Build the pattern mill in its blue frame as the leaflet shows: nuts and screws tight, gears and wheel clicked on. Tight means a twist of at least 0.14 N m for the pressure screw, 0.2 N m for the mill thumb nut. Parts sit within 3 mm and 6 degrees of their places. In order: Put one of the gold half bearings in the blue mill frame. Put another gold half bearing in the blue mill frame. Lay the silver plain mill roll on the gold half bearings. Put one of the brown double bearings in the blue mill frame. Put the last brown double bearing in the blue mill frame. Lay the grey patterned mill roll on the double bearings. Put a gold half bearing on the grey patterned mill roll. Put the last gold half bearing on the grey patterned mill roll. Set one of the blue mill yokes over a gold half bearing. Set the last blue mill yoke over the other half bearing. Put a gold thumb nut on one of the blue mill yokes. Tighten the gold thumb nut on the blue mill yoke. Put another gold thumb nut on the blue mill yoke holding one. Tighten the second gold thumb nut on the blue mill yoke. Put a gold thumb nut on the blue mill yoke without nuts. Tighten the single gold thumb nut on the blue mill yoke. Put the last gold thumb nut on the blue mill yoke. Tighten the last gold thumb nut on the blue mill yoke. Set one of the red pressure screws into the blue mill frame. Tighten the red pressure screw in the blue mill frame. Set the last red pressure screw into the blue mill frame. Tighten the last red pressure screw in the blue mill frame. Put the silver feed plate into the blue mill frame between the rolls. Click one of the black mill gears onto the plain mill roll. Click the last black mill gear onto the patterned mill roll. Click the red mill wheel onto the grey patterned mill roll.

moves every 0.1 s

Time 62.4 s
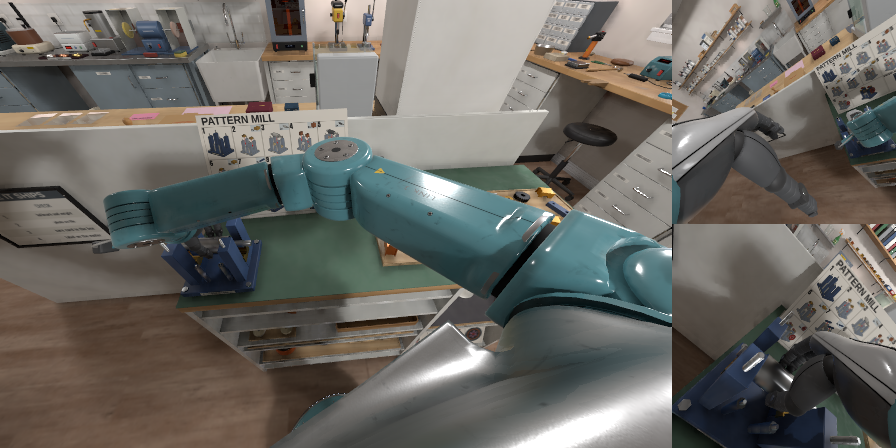C548 R427604326501600500491500600035t514522624i523571626m506572625e501548312 L406514275500600500550500413096t515512623i521394624m504394625e379512214 E470548

R500500499
R500501499
R500501500
R500501500
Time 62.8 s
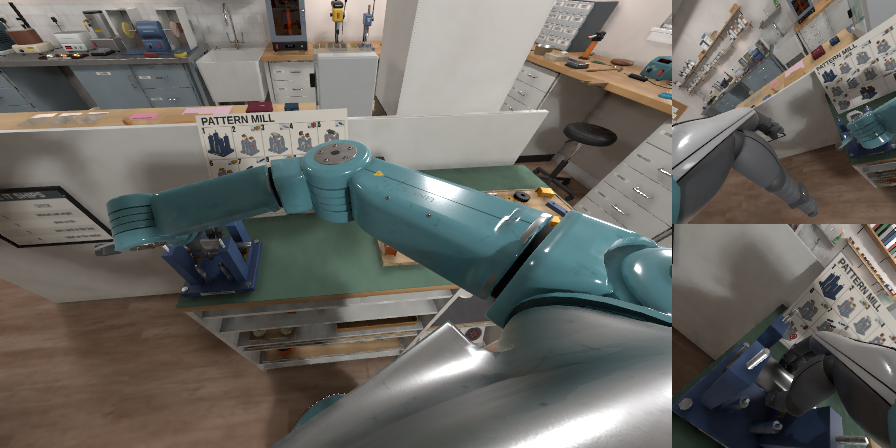C548 R427606326501600500491500600035t514522624i523571626m506572625e501548312 L406514275500600500550500413096t515512623i521394624m504394625e379512214 E470548

R500502500
R500502499
R500502499
R500502500e500508498
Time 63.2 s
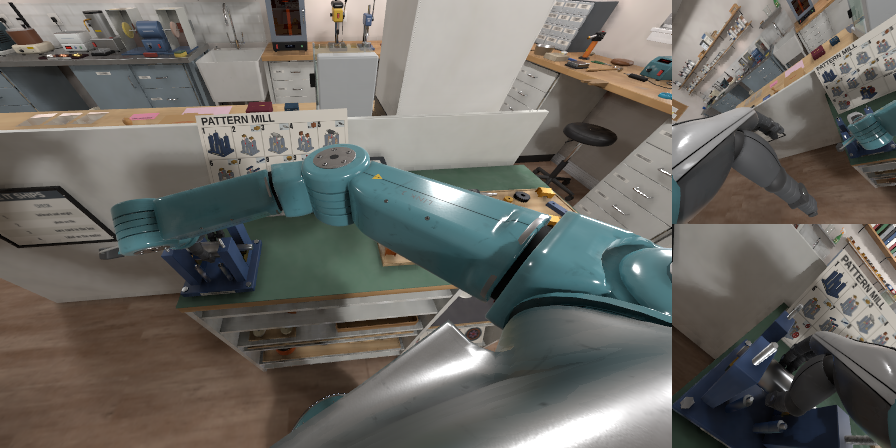C548 R427608326501600500491500600035t514522624i523571626m506572625e501550312 L406514275500600500550500413096t515512623i521394624m504394625e379512214 E470548

R500502500
R501502500
R500501499
R500501500
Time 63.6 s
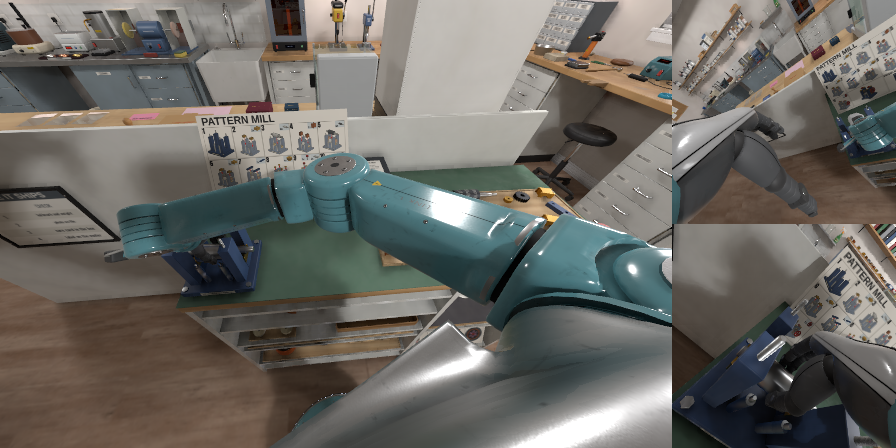C548 R427610326501600500491500600035t514522624i523571626m506572625e501553311 L406514275500600500550500413096t515512623i521394624m504394625e379512213 E470548

R500501499
hold
hold
R501500500t503533489i499482496m499484495
Rt501512498i500494499m500494499
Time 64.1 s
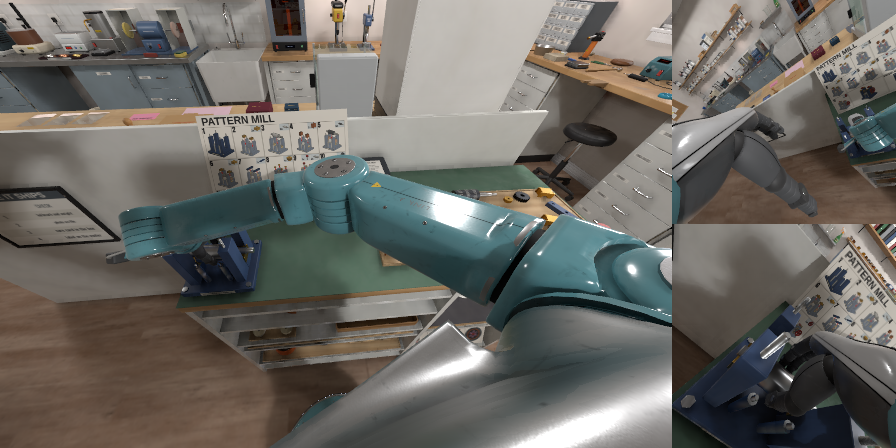C547 R427611326501600500491500600036t514521625i524572626m506572626e501553311 L406514275500600500550500413096t515512623i521394624m504394625e379512214 E470548

Rt500499500i500501500m500501500
Rt500499500i499501500
Rt500499500i499502500m500502500
Rt500499500i500502500m500502500
Rt500495499i500505499m500505499
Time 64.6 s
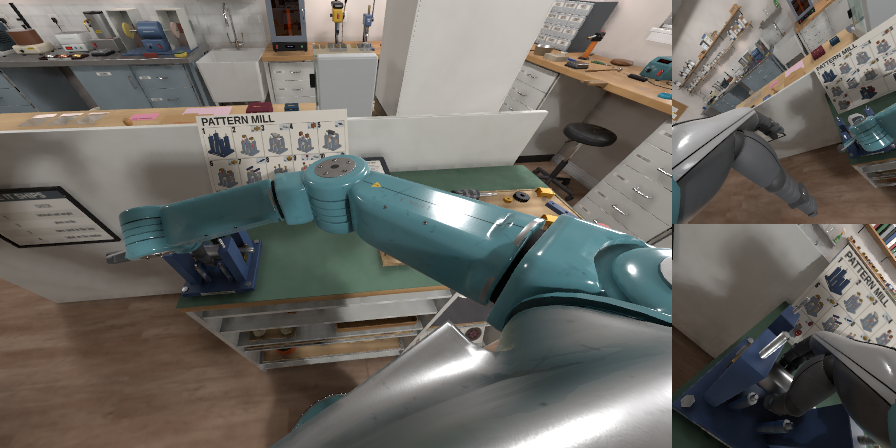C547 R427611326501600500491500600041t514519625i523575626m506575626e501553311 L406514275500600500550500413096t515512623i521394624m504394625e379512214 E470548

Rt500493499i500507499m500508499
Rt501496500i500504500m500505500
Ri501500500m500500501
Rt500501500m500498500
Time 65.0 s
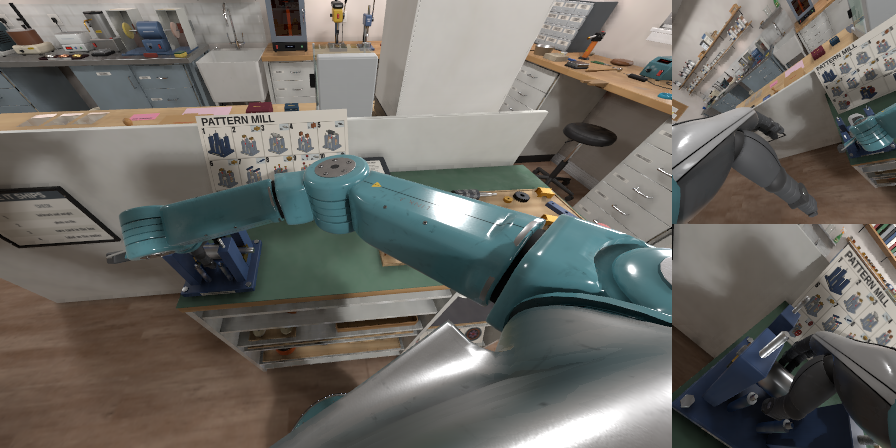C547 R427611326501600500491500600052t515513624i523580625m506581626e501553311 L406514275500600500550500413096t515512623i521394624m504394625e379512214 E470548

hold
Rt500501500
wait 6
R499501500
hold
R500500500
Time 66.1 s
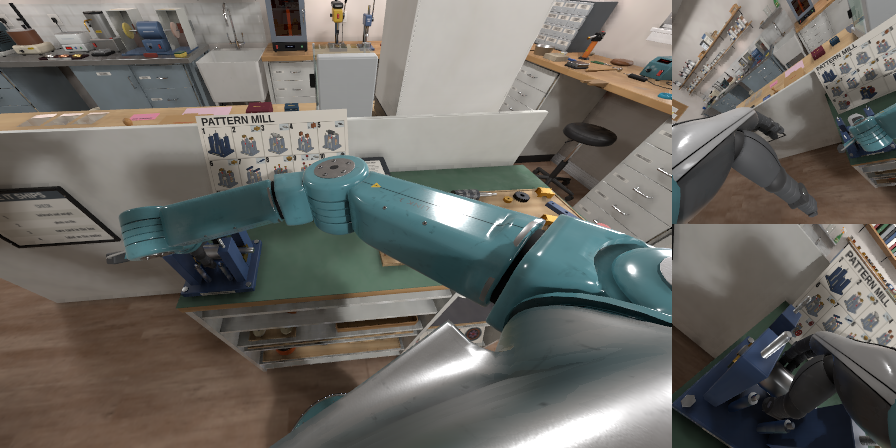C547 R427611326501600500491500600050t515514624i524579625m506579625e501554311 L406514275500600500550500413096t515512623i521394624m504394625e379512214 E470548

hold
hold
R500490500t500502500i500499500m500499500
R500477500t501508500i500496500m500497500
R500458500t500502500i500499500m500499500
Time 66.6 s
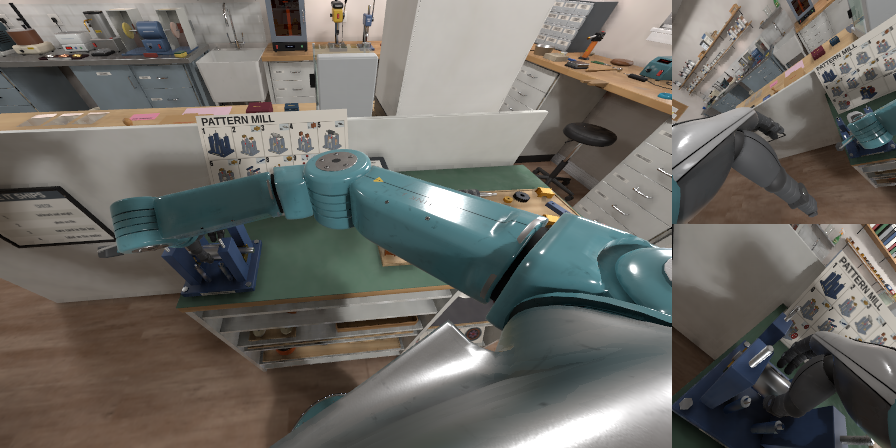C547 R427605326501600500491500600043t515519624i524576625m506577625e501552312 L406514275500600500550500413096t515512623i521394624m504394625e379512214 E470548

R501445500500499500500t500499500
R508438501500494500500e511463514
R520442503500487499500e526461523
R541462506500480499500e551475535
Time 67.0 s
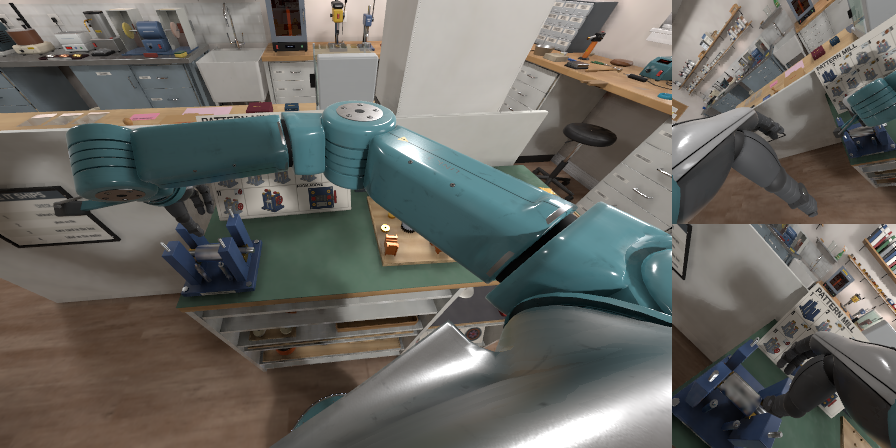C547 R433581327501600501479499598046t515516624i524577625m506578625e507538318 L406514275500600500550500413096t515512623i521394624m504394625e379512214 E470548

R560485507499476500500e572492540
R570500508499474500500e585503536
R571506508499474499500e588511525
R569511508499473499500
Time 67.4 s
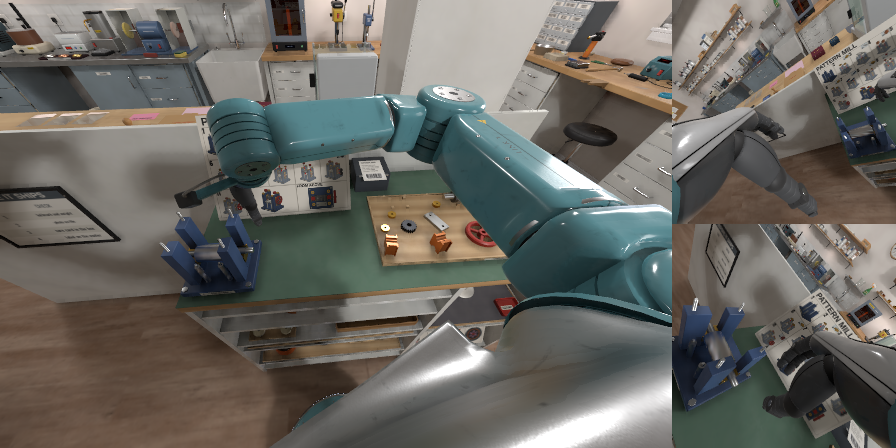C548 R461580330500600501445499583047t515516624i524577625m506578625e539537332 L406514275500600500550500413096t515512623i521394624m504394625e379512214 E470548

R569514508499473499500
R569517507499473499500
R569518507499473499500
R568519508499473500500
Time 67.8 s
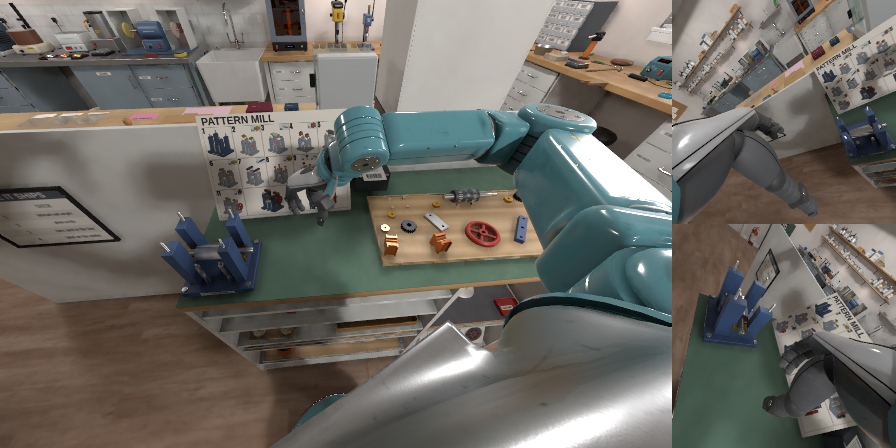C547 R489587333500600501417500556047t515516624i524577625m506578625e578542328 L406514275500600500550500413096t515512623i521394624m504394625e379512214 E470548

R568519508499474500500
R567519508499474500500
R563517507499475500500
R551514506499480500500
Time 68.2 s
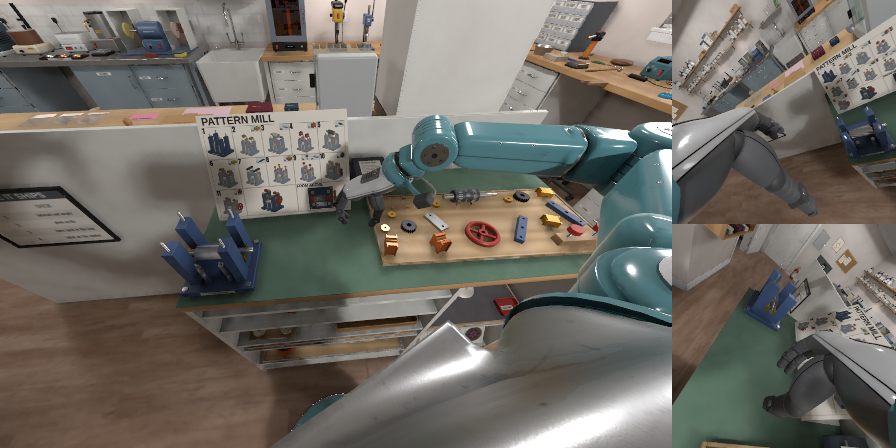C547 R516594336500600501403499523047t515516624i524577625m506578625e606541311 L406514275500600500550500413096t515512623i521394624m504394625e379512214 E470548

R537511505499486500500
R524508504500491499500
R518506503500494499500
R524512503
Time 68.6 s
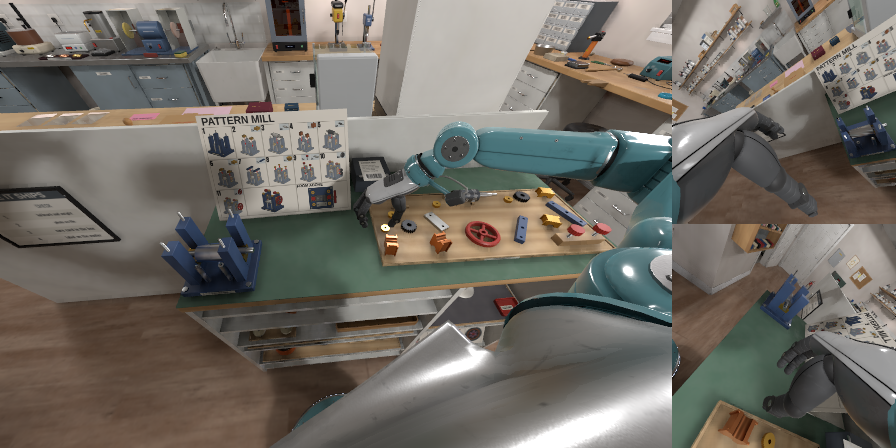C547 R526597338500600500401500511047t515516624i524577625m506578625e612540304 L406514275500600500550500413096t515512623i521394624m504394625e379512214 E470548

R534520504
R530523503
R519522502
R508518501
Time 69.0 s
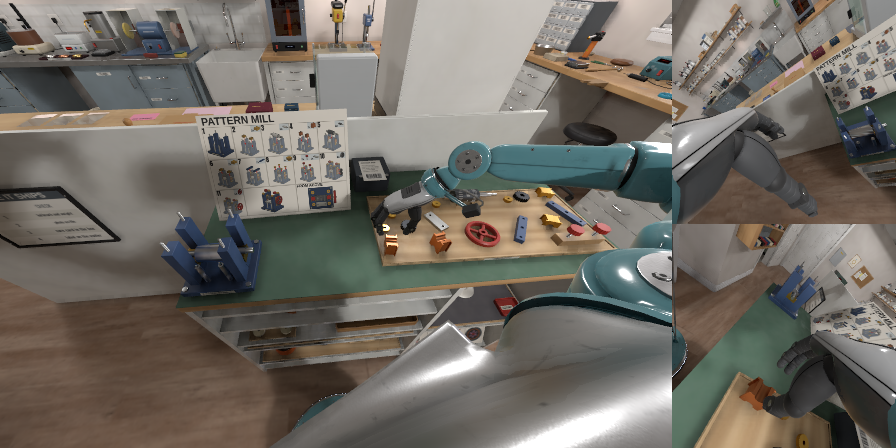C547 R536606339500600500401500511047t515516624i524577625m506578625e616539298 L406514275500600500550500413096t515512623i521394624m504394625e379512214 E470548

R503512501
R501506500
R500502500500499500500
hold
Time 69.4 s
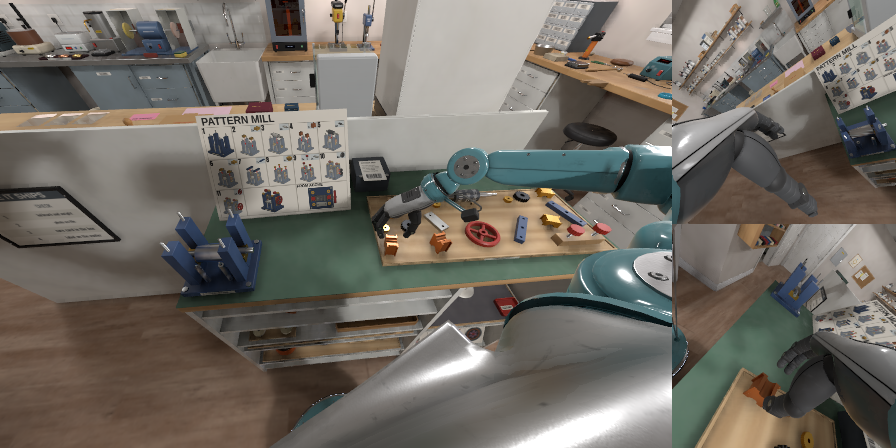C547 R537609339500600500400500510047t515516624i524577625m506578625e616539298 L406514275500600500550500413096t515512623i521394624m504394625e379512214 E470548

R500500500
hold
hold
R500509500t500501500
R500519500t501510499i499495500m500496500
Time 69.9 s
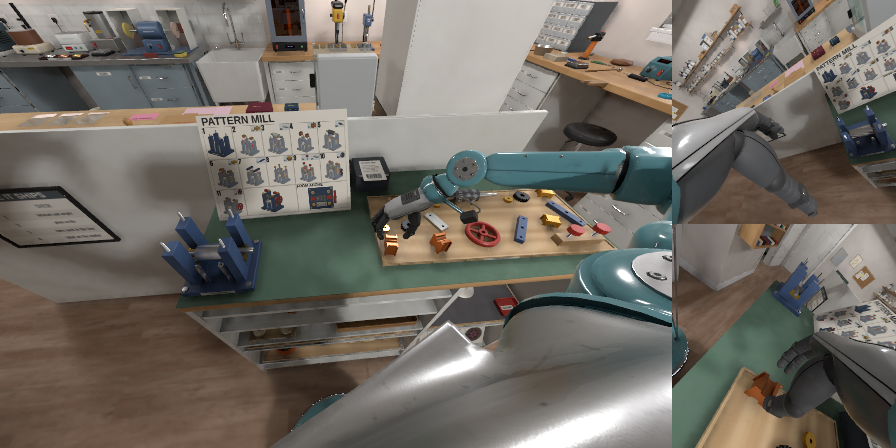C547 R537611339500600500400500510046t515517624i524577625m506577625e616540299 L406514275500600500550500413096t515512623i521394624m504394625e379512214 E470548

R500521500500499500500t500502500i500498500m500498500
R500518500t500507499i500496499m500496499
R500513499500499500500t499498500i500499500m500499500
R500509499
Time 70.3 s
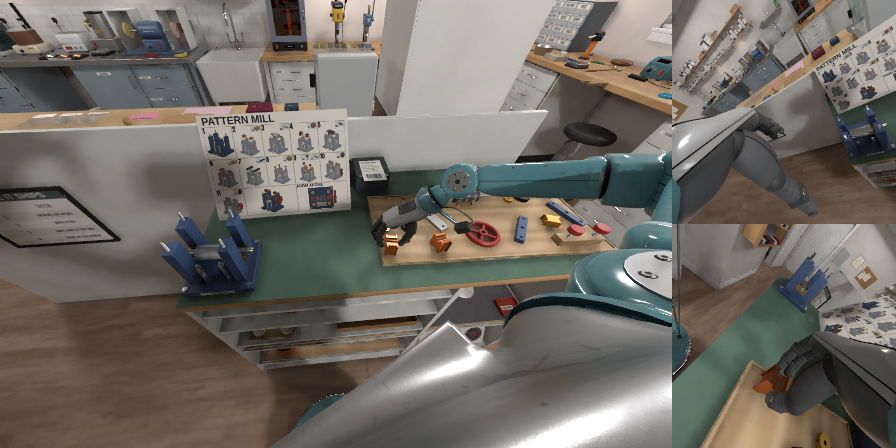C547 R537618339500600500400500508037t515522624i524573625m506574625e614541301 L406514275500600500550500413096t515512623i521394624m504394625e379512214 E470548

R500504500
hold
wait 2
Rt500504500i500495500m500495500
hold
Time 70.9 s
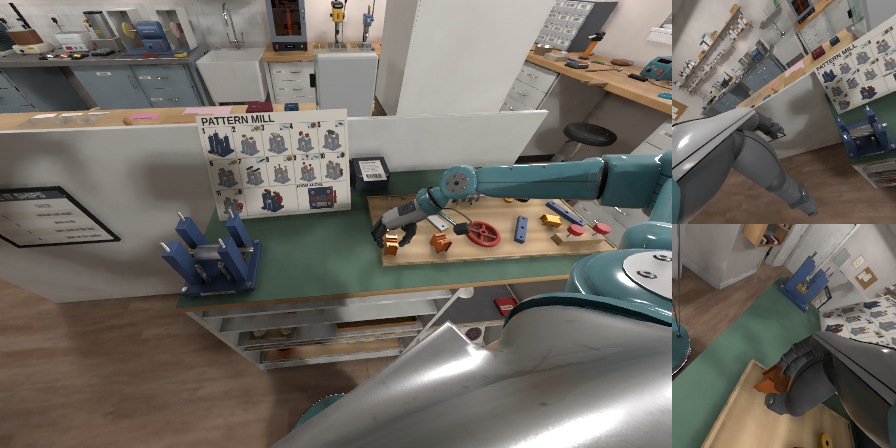C547 R537619339500600500400500508035t515522624i524571625m506572625e614542301 L406514275500600500550500413096t515512623i521394624m504394625e379512214 E470548

Ri500495500m500495500
Rt500503500i500495500m500495500
Rt500503500i500495500m500495500
Rt500503500i501500500m500495500
Ri500498500m500499500
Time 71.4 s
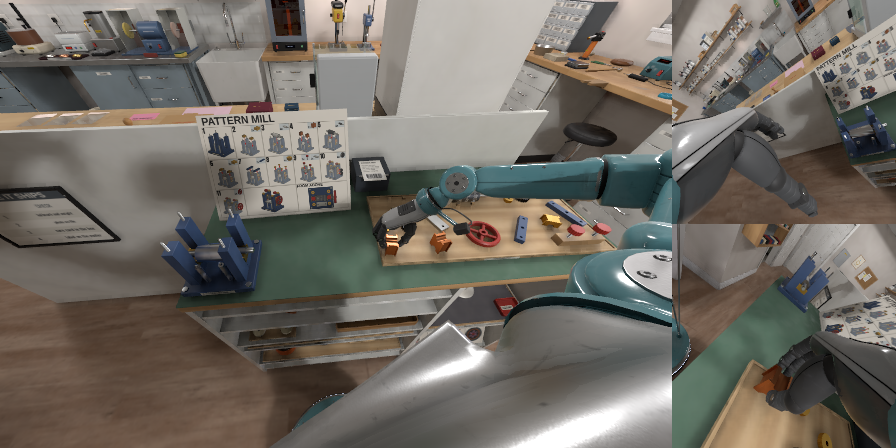C547 R537618339500600500400500508027t515525624i524567626m506566626e614542301 L406514275500600500550500413096t515512623i521394624m504394625e379512214 E470548

Rt501511498i499493498m500495498
Rt502520495i498489497m500491496
Rt502522493i498488496m499489495
Rt502523492i498487496m499488495
Rt502522493m499488496
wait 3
R500490500
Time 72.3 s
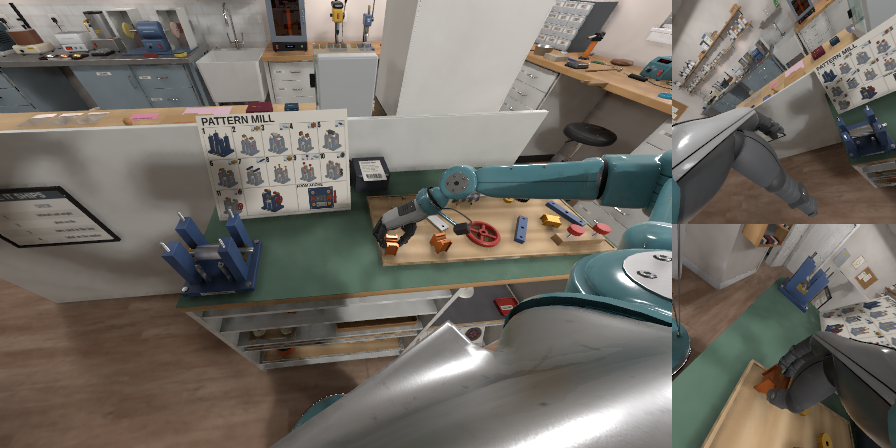C547 R537618339500600500400500508024t515527624i523565625m506565625e614542301 L406514275500600500550500413096t515512623i521394624m504394625e379512214 E470548

R500478500
R496460500
R490448499
R474447497500499500500
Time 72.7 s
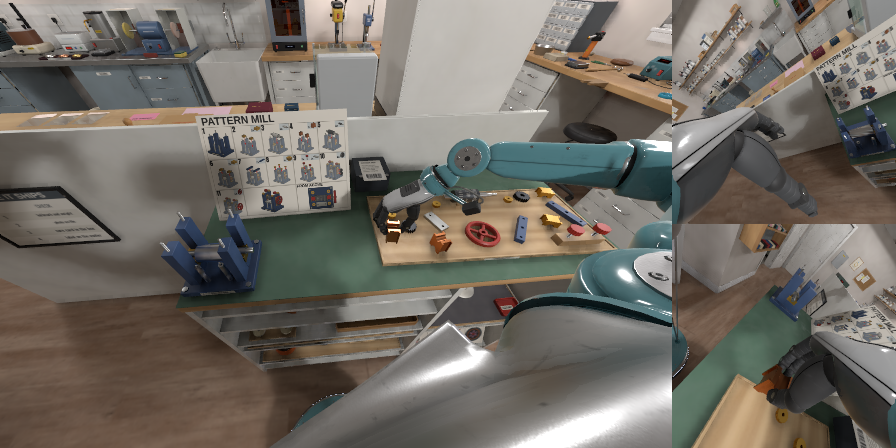C547 R534601338500600500400500508024t515527624i523565625m506565625e616539299 L406514275500600500550500413096t515512623i521394624m504394625e379512214 E470548

R458455495500498500500
R444467494500497500500e471505537
R437476494500497500500e460504543
R435480493500497500500e454501543
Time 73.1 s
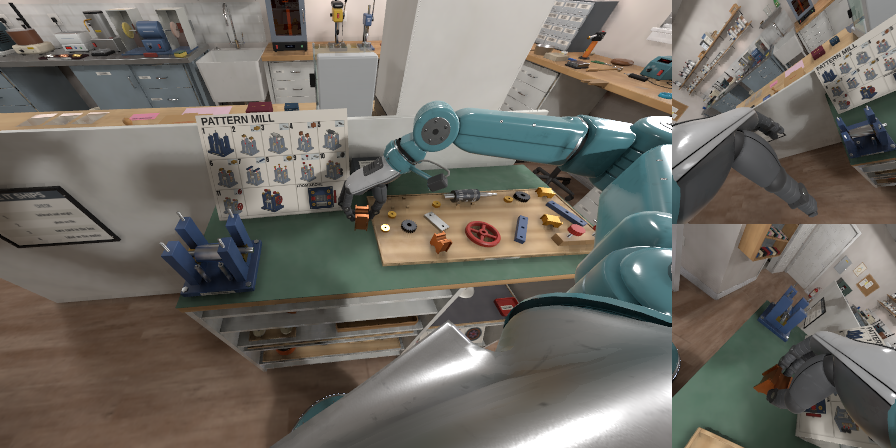C548 R511588336500600500400500504024t515527624i523565625m506565625e605540312 L406514275500600500550500413096t515512623i521394624m504394625e379512214 E470548

R435482492500497500500e448500540
R435482492500497500500e444498536
R435482492500497501500e442496530
R435482493500498501500e441494524
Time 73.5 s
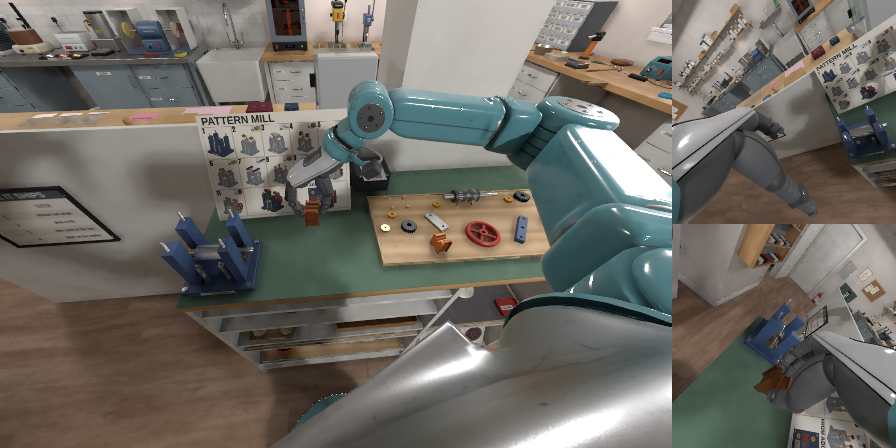C548 R483581332501600500400501500024t515527624i523565625m506565625e582540327 L406514275500600500550500413096t515512623i521394624m504394625e379512214 E470548

R435482493500498501500e436492519
R434485492500497501500e435492513
R434487492501497501500e435493507
R434491493501497501500e435494501
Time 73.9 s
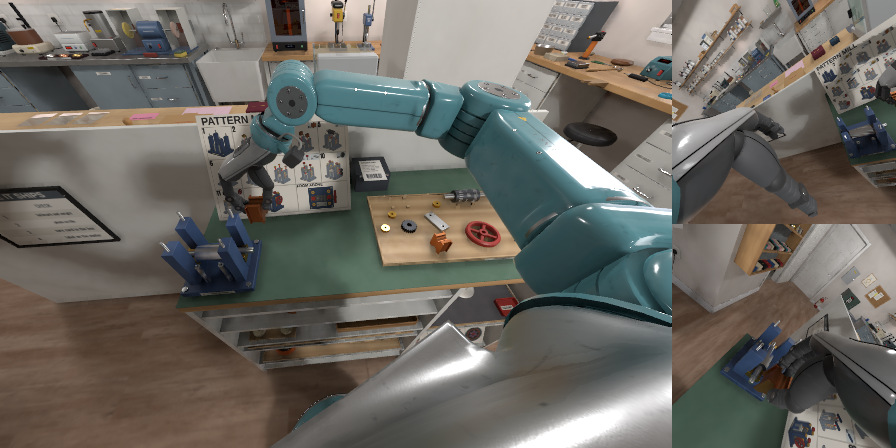C548 R456575329501600500400501496024t515527624i523565625m506565625e554536333 L406514275500600500550500413096t515512623i521394624m504394625e379512214 E470548

R434495493501497501500e434496494
R433497493500497501500e434498488
R433499493500497501500e434499481
R438505494e438503476
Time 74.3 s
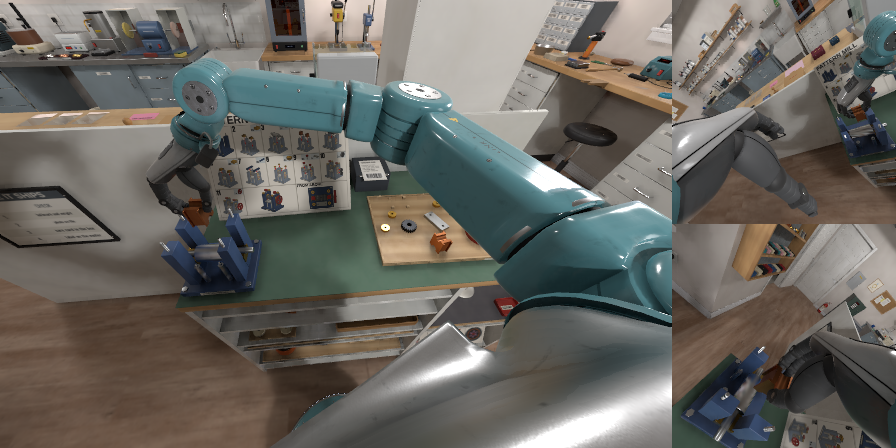C548 R428575326501600499400501492024t515527624i523565625m506565625e526535328 L406514275500600500550500413096t515512623i521394624m504394625e379512214 E470548

R445509495501499501500e445504473
R462515496e462507478
R478517498e478508486
R491514502
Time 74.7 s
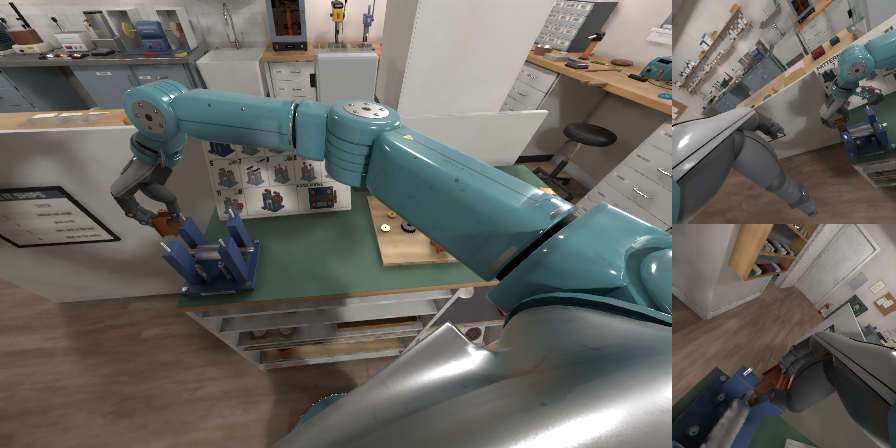C548 R414581324501600500400501491024t515527624i523565625m506565625e508538319 L406514275500600500550500413096t515512623i521394624m504394625e379512214 E470548

R497510502
R499505501
hold
hold
hold
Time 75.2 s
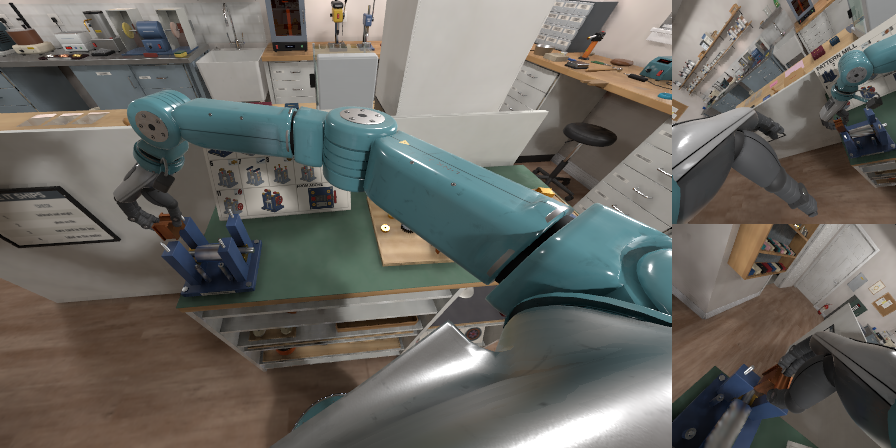C547 R413583324500600500400500491024t515527624i523565625m506565625e507539318 L406514275500600500550500413096t515512623i521394624m504394625e379512214 E470548

hold
hold
Rt501523493
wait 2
R500500500
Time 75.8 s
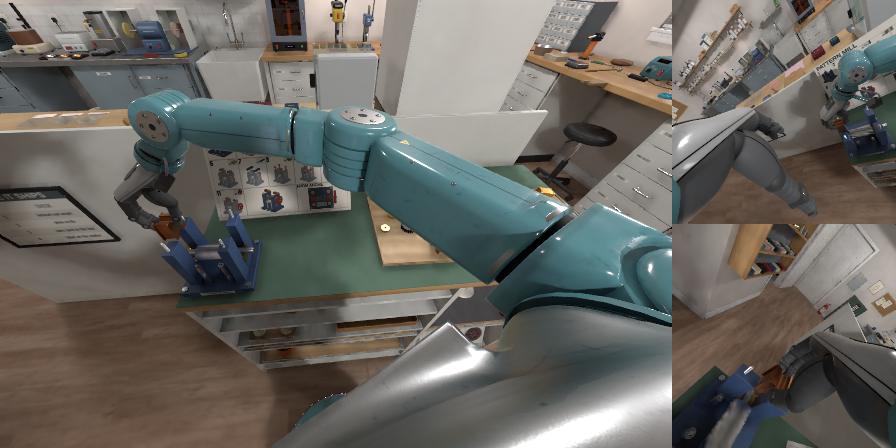C547 R413583324500600500400500491024t515527624i523565625m506565625e507539318 L406514275500600500550500413096t515512623i521394624m504394625e379512214 E470548

R500502499501499501500
R500504499501498501500
R501504500
R500503500
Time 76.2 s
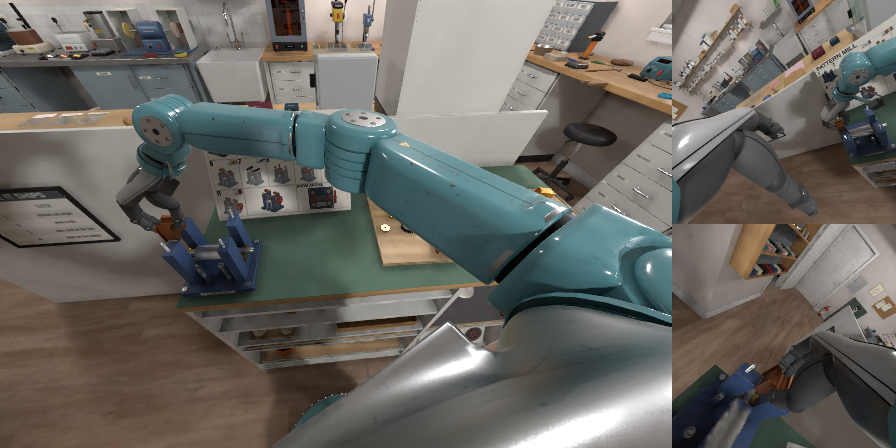C547 R413585324499600501401500490024t515527624i523565625m506565625e508540318 L406514275500600500550500413096t515512623i521394624m504394625e379512214 E470548

R500503500
R500503499
R500503500
R500502500
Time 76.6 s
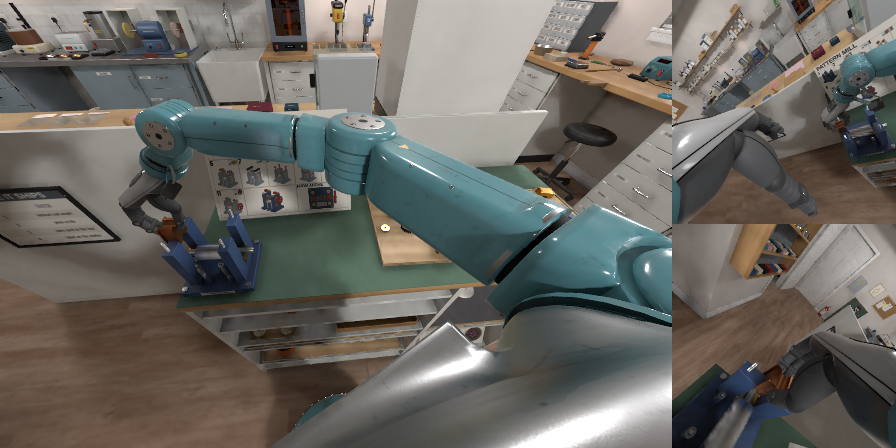C547 R413586324500600501401500490024t515527624i523565625m506565625e508541318 L406514275500600500550500413096t515512623i521394624m504394625e379512214 E470548

hold
hold
hold
R500507500
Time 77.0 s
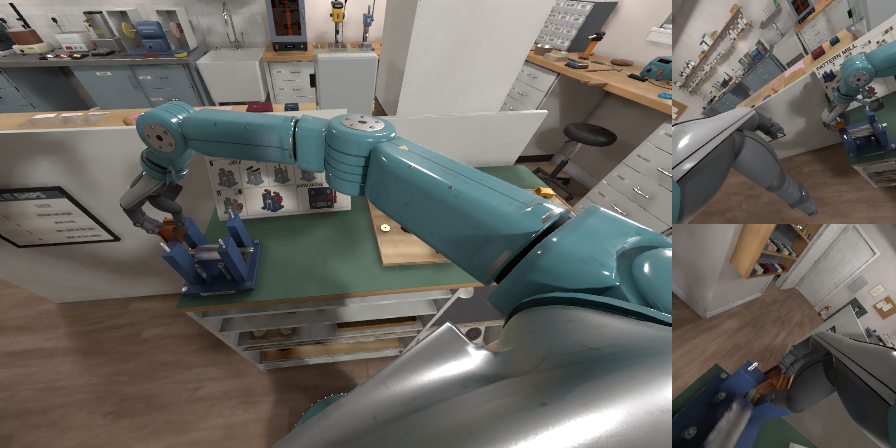C547 R413587324499600501401500489024t515527624i523565625m506565625e508542318 L406514275500600500550500413096t515512623i521394624m504394625e379512214 E470548

R500516500
R500525500501500500500
R500529500
R500526500
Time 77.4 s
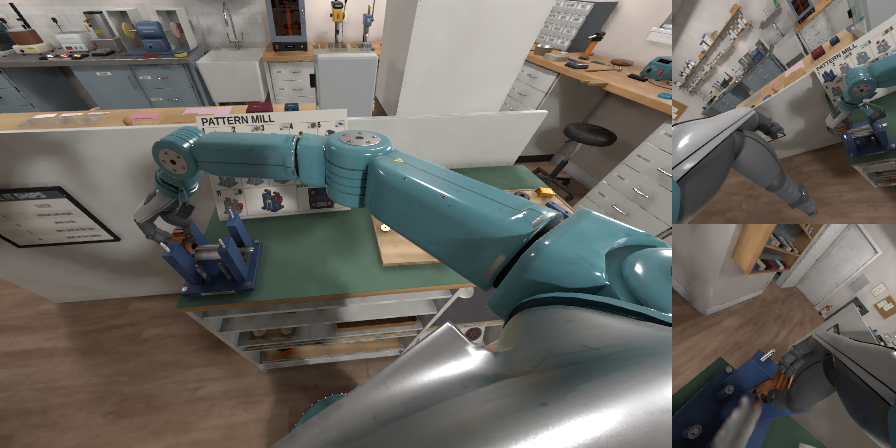C547 R413598324500600502401500489024t515527624i523565625m506565625e508547318 L406514275500600500550500413096t515512623i521394624m504394625e379512214 E470548

R500520500
R500514500
R500509500
hold
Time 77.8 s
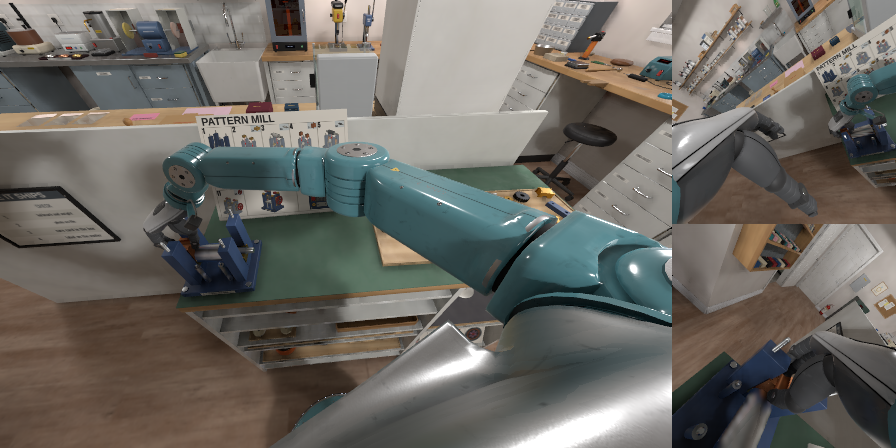C547 R413603324500600502401500490024t515527624i523565625m506565625e507551317 L406514275500600500550500413096t515512623i521394624m504394625e379512214 E470548

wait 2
R500500500t501512497i500494499m500494498
Rt500501500i500499500m500499500
Rt500499500i500501500m500501500
Rt500499500i499502500m500502500
Rt500499500i500502500m500502500
Rt500498500i500503500m500503500
Rt500495500i500504500m500505500
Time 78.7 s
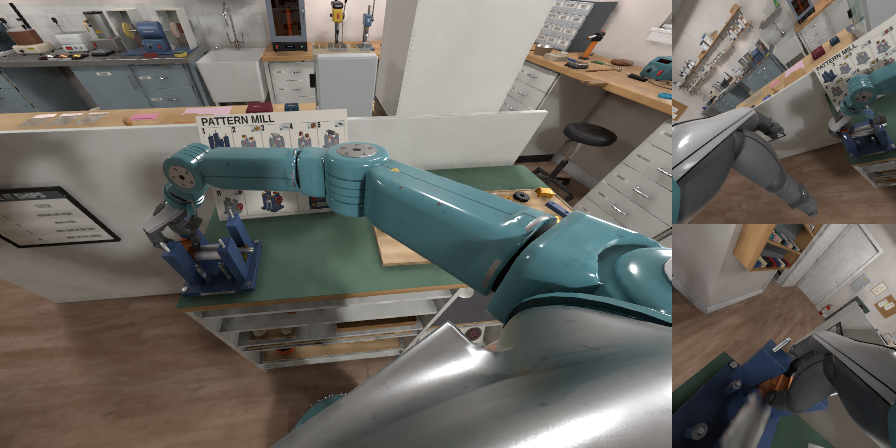C547 R413603324499600502401500490030t515524624i523568626m506568626e507551317 L406514275500600500550500413096t515512623i521394624m504394625e379512214 E470548

Ri500504500
Rt500498500
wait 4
Rt501501500
hold
hold
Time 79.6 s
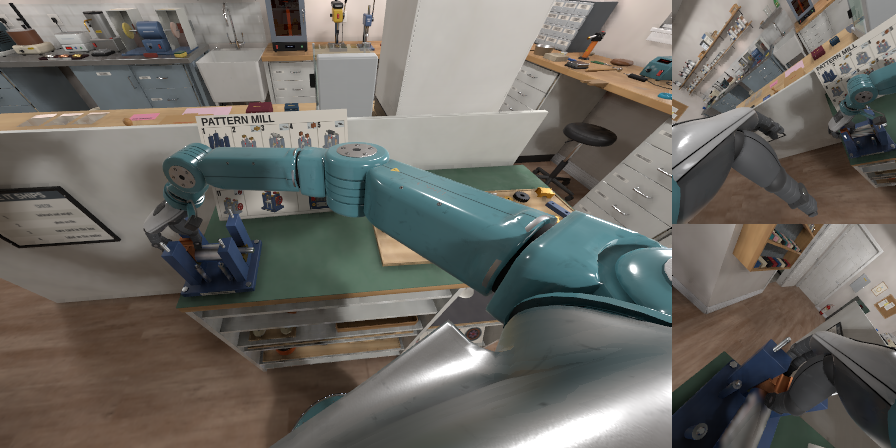C547 R413603324500600502401500489037t515521624i523572626m506572626e507551317 L406514275500600500550500413096t515512623i521394624m504394625e379512214 E470548

R500491500t500499500i500502500m500502500
R500479500e501485504
R500462500
R504451501
